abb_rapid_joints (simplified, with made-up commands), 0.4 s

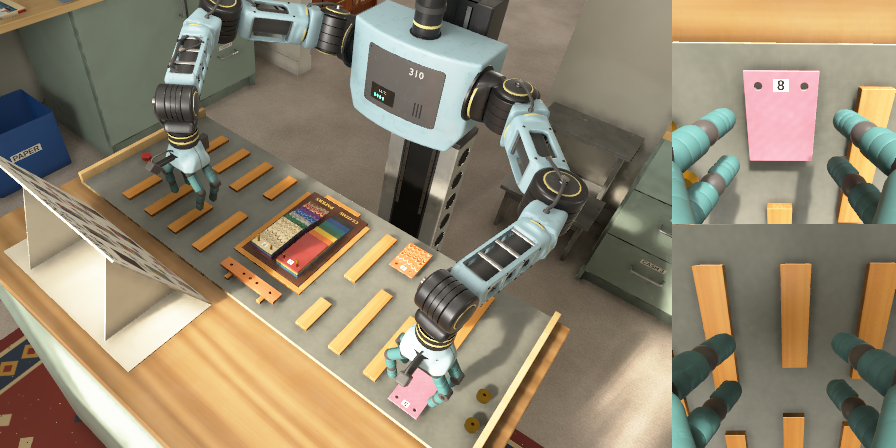R joints 108 38 -111 79 106 -83 128, 554 -217 92, 0 0 -100, 0 -100 0, 62, tips 18 -39 131, 19 39 131, -19 39 131, -19 -39 131. L joints 88 46 -86 57 -92 91 -79, 587 383 59, 0 0 -100, 0 -100 0, 63, tips 19 40 131, 19 -39 131, -19 -40 131, -19 39 131. Torso joints 655. Base. Camera 1044 506 862, -57 -40 -71, -63 78 6
T_ROB_R: MoveAbsJ [107.5,37.7,-111.1,79.2,105.6,-82.7,127.9], v10, fine, tool0;
T_ROB_R: g_MoveTo 61.6;
T_ROB_R: Set_thumb [18.4,-39.0,130.9];
T_ROB_R: Set_index [18.6,38.8,131.2];
T_ROB_R: Set_middle [-18.6,38.7,131.2];
T_ROB_R: Set_ring [-18.6,-38.7,130.9];
T_ROB_L: MoveAbsJ [87.8,46.2,-86.4,57.4,-92.4,90.8,-78.6], v10, fine, tool0;
T_ROB_L: g_MoveTo 62.7;
T_ROB_L: Set_thumb [18.5,39.5,130.9];
T_ROB_L: Set_index [18.6,-39.4,131.0];
T_ROB_L: Set_middle [-18.6,-39.9,131.1];
T_ROB_L: Set_ring [-18.6,39.4,131.1];
Set_torso [655.4];
Set_base [0.0,0.0,0.0];

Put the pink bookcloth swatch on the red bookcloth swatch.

T_ROB_R: g_MoveTo 61.9;
T_ROB_R: Set_thumb [18.4,-39.2,130.9];
T_ROB_R: Set_index [18.6,38.4,131.1];
T_ROB_R: Set_middle [-18.6,38.3,131.2];
T_ROB_R: Set_ring [-18.6,-39.1,130.9];
T_ROB_L: MoveAbsJ [84.9,45.8,-86.8,56.4,-92.7,87.6,-79.2], v80, fine, tool0;
T_ROB_L: g_MoveTo 63.3;
T_ROB_L: Set_thumb [18.5,39.7,130.9];
T_ROB_L: Set_index [18.6,-39.3,131.0];
T_ROB_L: Set_middle [-18.6,-39.5,131.1];
T_ROB_L: Set_ring [-18.6,39.0,131.1];
Set_base [-0.1,0.0,0.0];
